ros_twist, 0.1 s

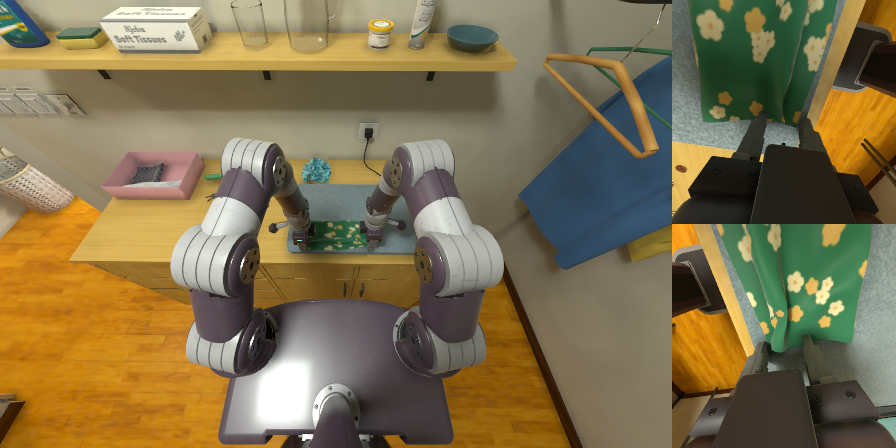R 418 -128 926, 0 -1 -100, 100 1 0, 50. L 407 118 926, 0 0 -100, -100 0 0, 47. Base. Head 0 57. Camera 12 0 1674, 54 0 -84, 0 -100 0

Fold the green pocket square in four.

right_twist: {linear: {x: 0.017, y: 0.000, z: -0.001}, angular: {x: 0.00, y: 0.00, z: 0.00}}
right_gripper: {position: 0.056}
left_twist: {linear: {x: 0.015, y: 0.000, z: 0.009}, angular: {x: 0.00, y: 0.00, z: 0.00}}
left_gripper: {position: 0.051}
cmd_vel: {linear: {x: 0.000, y: 0.000}, angular: {z: 0.00}}
head: {pan: 0.00, tilt: 0.00}
